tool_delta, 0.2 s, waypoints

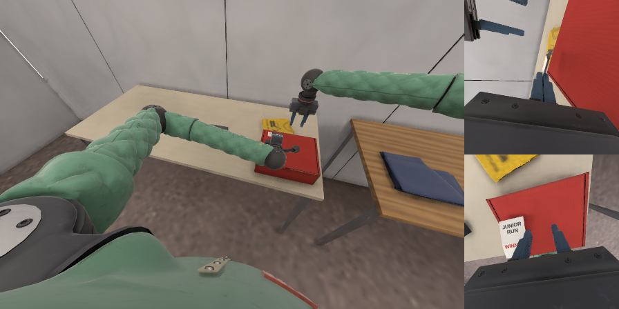R 321 484 622, 1 100 0, 96 -1 -27, 40. L 212 526 566, 25 32 92, -8 95 -30, 0. Base. Head 17 49. Camera 717, 0 76 65, 100 0 0

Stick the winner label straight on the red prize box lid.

R500500500500500500500 L585520498503500500502 B500500500 E499500
